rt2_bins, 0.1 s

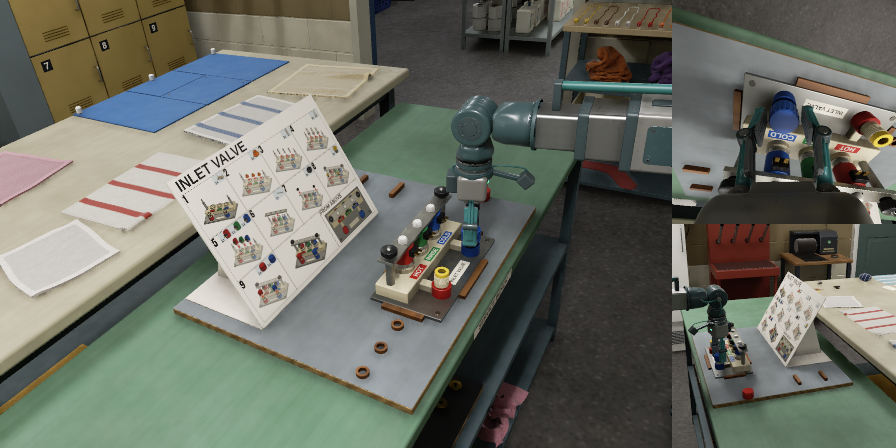R 599 46 73, 0 0 -100, -28 96 0, 45. Camera 288 939 709, 48 -69 -54, -85 -52 -9

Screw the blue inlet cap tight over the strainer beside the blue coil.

0 128 128 128 128 128 168 123
